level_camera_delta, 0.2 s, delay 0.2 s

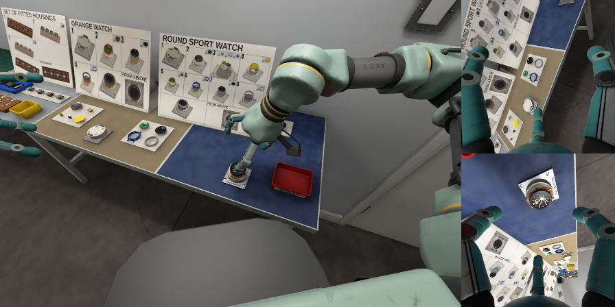R 36 371 337, -33 93 18, -91 -26 -32, 110, tips 0 -65 147, 54 31 147, -54 31 147. L -400 242 298, 66 59 46, 43 21 -88, 142, tips 0 82 147, 71 -41 147, -71 -41 147. Base. Camera 498, 0 76 65, 100 0 0

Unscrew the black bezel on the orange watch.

R488533495487490472471t500511500i484491500m516491500 L500501500 B500500500
